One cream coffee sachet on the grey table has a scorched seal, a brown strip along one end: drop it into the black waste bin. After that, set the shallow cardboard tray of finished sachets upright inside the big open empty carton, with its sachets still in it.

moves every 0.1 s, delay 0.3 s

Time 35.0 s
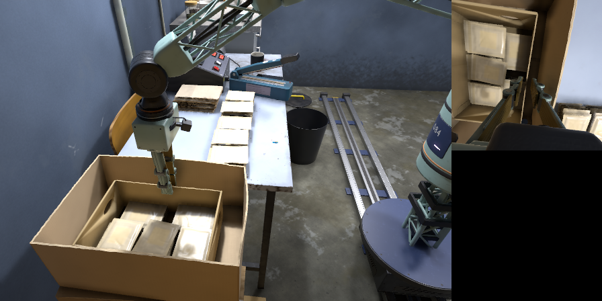C537 R455644406499600500513500599026e561509429

R500448500500500499540
R500452500501500499540
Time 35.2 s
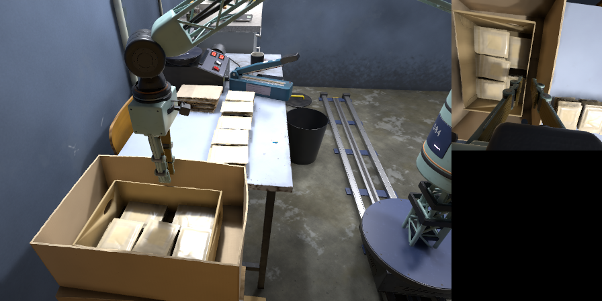C537 R455633406499600500513501599034e564503429

R500464500501500498531
R500476500
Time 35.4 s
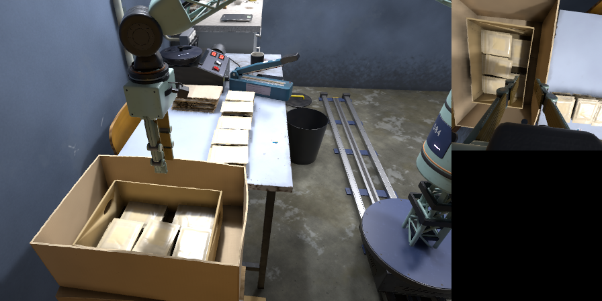C537 R454621406498600499513501599062e566497430

R499490500
R500497500
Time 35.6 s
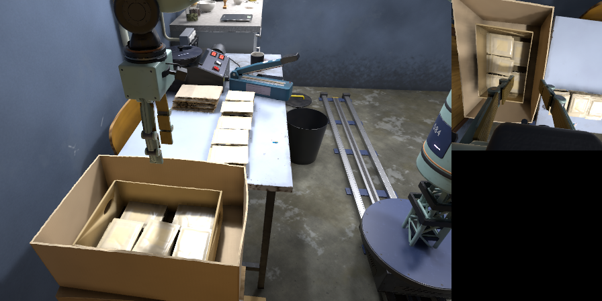C537 R455611406499600500513500599091e567494430

hold
hold
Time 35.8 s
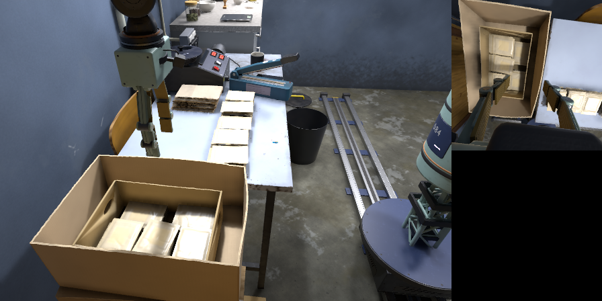C537 R454607406500600500513500599100e567494430

hold
hold
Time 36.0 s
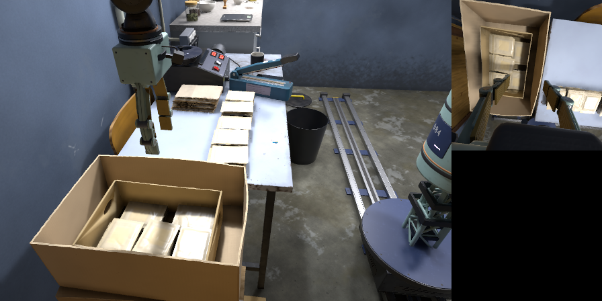C537 R454607406500600500513500599100e567495430

hold
R500501500
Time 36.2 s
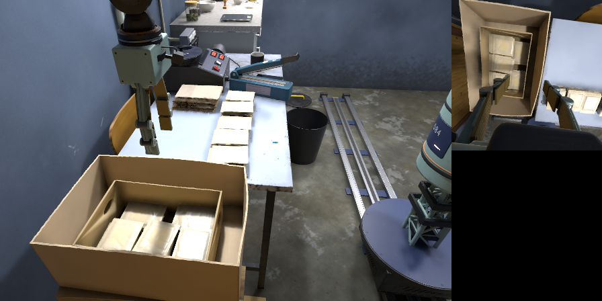C537 R454607406500600500513500599100e567495430

hold
hold
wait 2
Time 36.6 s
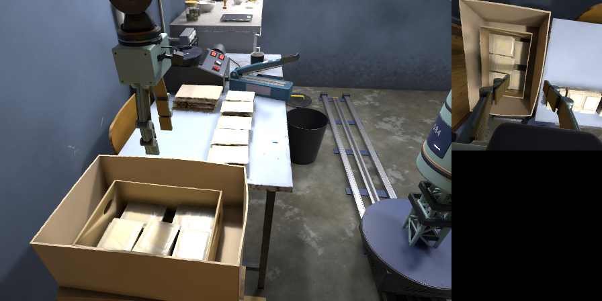C537 R454607406500600500513500599100e567495430

hold
hold
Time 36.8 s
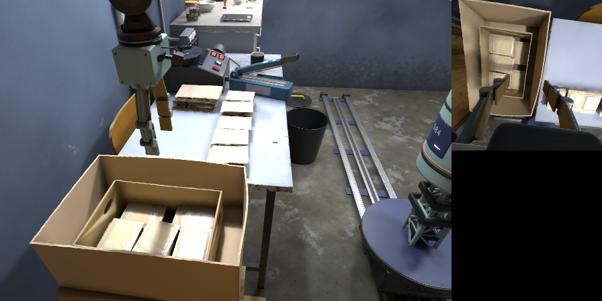C537 R454607406500600500513500599100e567495430

hold
hold
